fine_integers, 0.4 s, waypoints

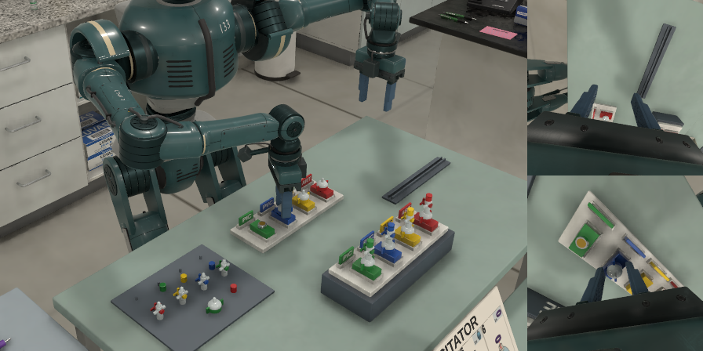R 408 22 51, 1 0 -100, -92 40 -1, 38. L 340 344 187, 0 -1 -100, 98 19 0, 60. Base. Camera 1382 -754 946, -67 50 -55, 59 81 1
40801,2205,5057,-17122,26223,-46,3796,33955,34402,18700,19938,24156,-62,6044,0,0,0

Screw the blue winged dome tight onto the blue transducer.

40794,2213,5046,-17167,26195,-54,2373,33957,34398,18701,19938,24157,-63,6044,-17,7,0
